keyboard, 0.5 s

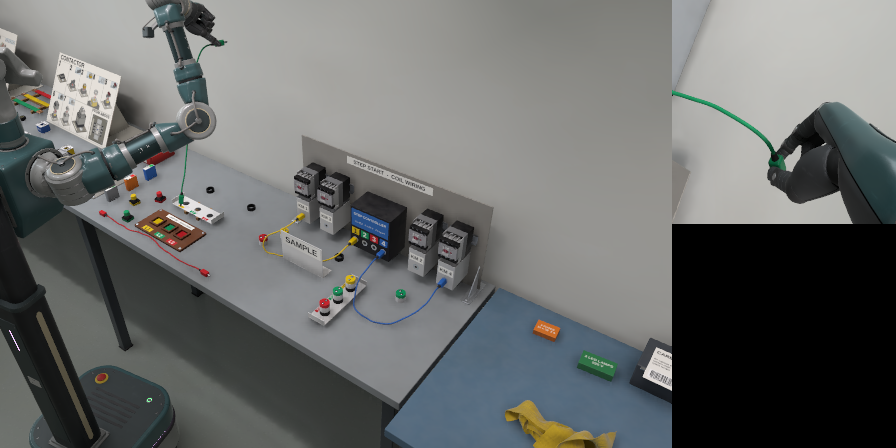R -347 637 1688, 71 70 11, -32 18 93, 3, tips 16 33 124, 16 57 125, 7 45 62, -10 43 55, -22 42 50. Base. Camera 1255, -1 61 80, 100 2 0

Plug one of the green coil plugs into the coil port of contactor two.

> a6 f1 s2 x3 thumb -2 -17 9 index -4 16 10
